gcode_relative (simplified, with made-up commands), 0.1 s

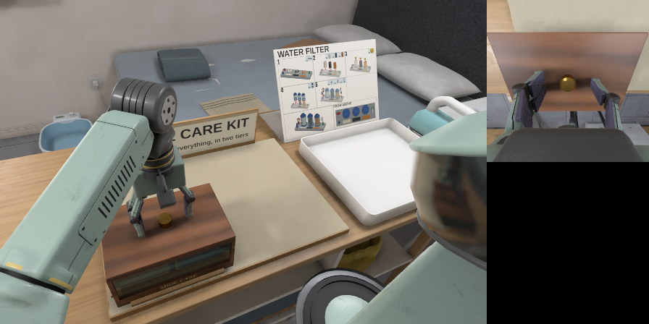R 575 76 986, 1 -1 -100, -22 -98 0, 80. Base. Camera 201 199 1458, 59 -48 -65, -59 -81 6

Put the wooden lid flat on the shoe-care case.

G91 G1 X0.0 Y0.0 Z2.0
